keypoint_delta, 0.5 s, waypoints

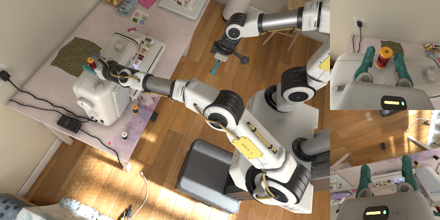R 285 634 521, 0 100 0, -39 0 -92, 72. L -198 629 478, -78 34 52, 56 0 83, 44. Camera 950, 11 90 43, 99 -12 0

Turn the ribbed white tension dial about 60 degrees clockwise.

R500500500500500500500500500 L527465488500501499500501499
